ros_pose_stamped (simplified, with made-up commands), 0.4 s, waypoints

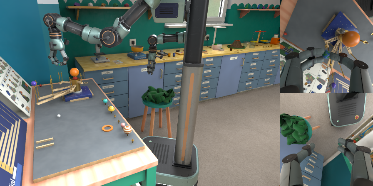R 175 -255 46, 0 -3 -100, 13 99 -3, 60, tips 0 -39 146, 12 38 146, -12 38 146. L 606 253 192, 0 0 -100, -96 27 0, 11, tips 0 16 129, 12 -13 130, -12 -12 130. Base. Camera -64 1181 477, 21 -90 -39, -97 -23 1
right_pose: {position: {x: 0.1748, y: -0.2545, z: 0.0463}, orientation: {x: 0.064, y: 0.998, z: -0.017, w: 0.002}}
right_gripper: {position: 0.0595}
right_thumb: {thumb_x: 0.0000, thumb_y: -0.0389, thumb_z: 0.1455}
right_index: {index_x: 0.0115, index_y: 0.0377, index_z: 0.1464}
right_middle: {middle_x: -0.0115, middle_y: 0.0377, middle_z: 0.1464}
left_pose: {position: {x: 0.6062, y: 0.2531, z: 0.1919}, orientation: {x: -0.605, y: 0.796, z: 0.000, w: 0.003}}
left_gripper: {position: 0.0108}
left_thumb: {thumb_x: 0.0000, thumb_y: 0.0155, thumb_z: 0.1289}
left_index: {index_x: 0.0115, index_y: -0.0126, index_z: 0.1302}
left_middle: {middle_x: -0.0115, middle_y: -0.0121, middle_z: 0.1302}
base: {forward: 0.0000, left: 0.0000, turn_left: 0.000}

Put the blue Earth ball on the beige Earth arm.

right_pose: {position: {x: 0.1749, y: -0.2546, z: 0.0462}, orientation: {x: 0.064, y: 0.998, z: -0.017, w: 0.003}}
right_gripper: {position: 0.0598}
right_thumb: {thumb_x: 0.0000, thumb_y: -0.0387, thumb_z: 0.1456}
right_index: {index_x: 0.0115, index_y: 0.0383, index_z: 0.1465}
right_middle: {middle_x: -0.0115, middle_y: 0.0383, middle_z: 0.1465}
left_pose: {position: {x: 0.6064, y: 0.2527, z: 0.1761}, orientation: {x: -0.605, y: 0.796, z: 0.000, w: 0.003}}
left_gripper: {position: 0.0000}
left_thumb: {thumb_x: 0.0000, thumb_y: 0.0116, thumb_z: 0.1270}
left_index: {index_x: 0.0115, index_y: -0.0086, index_z: 0.1276}
left_middle: {middle_x: -0.0115, middle_y: -0.0093, middle_z: 0.1289}
